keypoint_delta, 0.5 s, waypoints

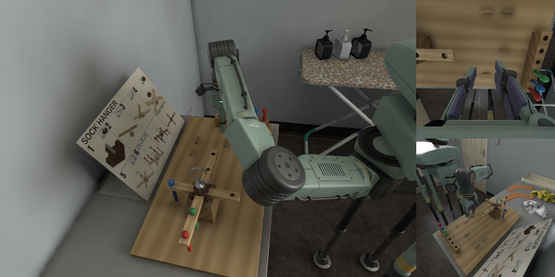R 7 575 655, -1 100 -1, 23 1 97, 36. Base. Camera 757, -6 70 72, 100 9 0

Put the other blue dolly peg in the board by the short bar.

R621526644502501501502500501
